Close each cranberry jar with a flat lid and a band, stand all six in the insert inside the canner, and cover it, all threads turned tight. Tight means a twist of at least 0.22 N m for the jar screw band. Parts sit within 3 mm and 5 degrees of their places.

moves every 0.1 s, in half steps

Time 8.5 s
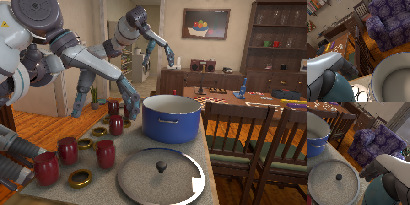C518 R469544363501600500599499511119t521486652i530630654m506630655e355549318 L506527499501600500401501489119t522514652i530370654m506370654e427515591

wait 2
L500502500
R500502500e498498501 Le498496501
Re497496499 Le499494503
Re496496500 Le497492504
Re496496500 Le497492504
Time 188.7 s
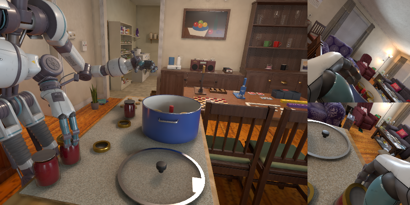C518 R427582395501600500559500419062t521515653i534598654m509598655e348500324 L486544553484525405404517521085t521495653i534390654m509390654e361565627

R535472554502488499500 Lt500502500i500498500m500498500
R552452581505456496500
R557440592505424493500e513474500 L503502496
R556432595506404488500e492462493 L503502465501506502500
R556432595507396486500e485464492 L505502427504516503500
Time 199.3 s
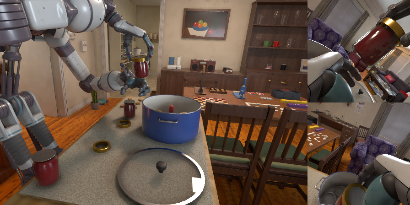C518 R484517470517597516597487480062t524515653i533599655m509597655e414490361 L476559469476526406405514528075t521491653i533393654m509399654e378581599

R622504550478424504500t500534494e539482544 L522472620t500505500i500495500
R599544541481422507500e532504540 L518474631499498498500t500501500i500499500
R569582529484422508500e524526533 L516474632499496498500t500499500i500502500
R536612514488436508500e512546521 L514478631499496498500t500498500
R513622505494452505500e502556513 L513476629t500498500i500503500
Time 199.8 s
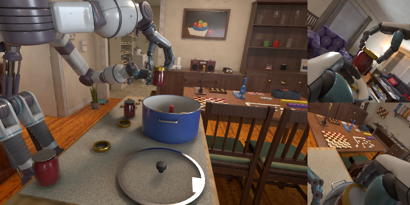C518 R509531481501600502586498551062t523515653i533599655m509597655e422492371 L482552505480526406404515525087t521496653i533388654m509390654e371573616

R500626500496472502500t500534494e493560503 L512476632499498498500i500502500
R496630500e488564503 L510478633499496498500
R496616500e488558503 L510482633
R498588501e491544504 L511478630499498498500
R500552500e495526503 L511482615
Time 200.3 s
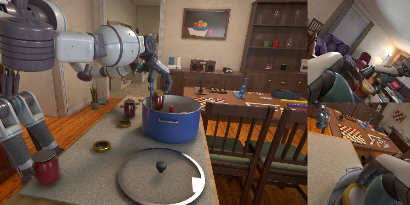C518 R509561481500600500579500561063t522515653i533598655m509597655e420506372 L485546540483526405404517521085t521495653i533390654m509390654e363565627

Re498512501 L509488593498498501500
R500496500500500500500 L506490555
Rt500534494 L501498520500500500500
R497498499
hold
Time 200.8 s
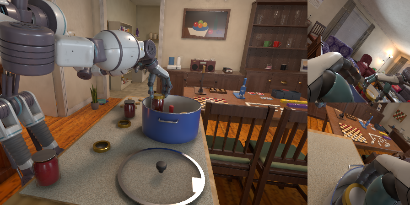C518 R509564481500600500579500561063t521515653i533598655m509598655e420508373 L486544553484525405404517520085t521495653i533390654m509390654e361563629

hold
hold
R500530500502500499500
R502562499504500498500
R499574498e491536504
